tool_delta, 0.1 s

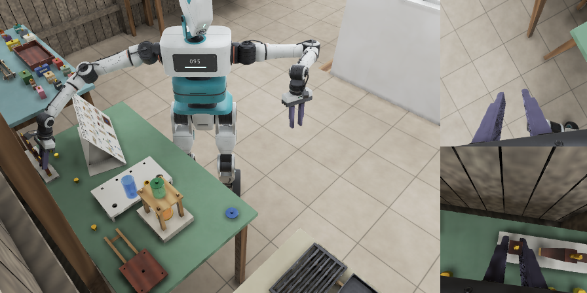R -920 1302 1163, -30 91 -28, -69 0 73, 17. L 321 1104 1216, 7 98 -16, -92 0 -38, 32. Base. Camera 2112, -2 72 70, 100 3 0

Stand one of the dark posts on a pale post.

R501500498500500500483 L500500500 B500500500
